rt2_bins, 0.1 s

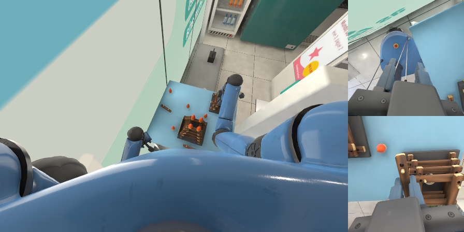R 486 -379 143, 0 1 -100, 96 -29 0, 17. L 265 161 84, 0 0 -100, 50 -86 0, 42. Base. Camera 90 -7 860, 41 -5 -91, -11 -99 0

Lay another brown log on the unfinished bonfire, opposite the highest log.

0 127 115 127 128 128 120 255 128 128 128 128 128 128 141 128 128 128
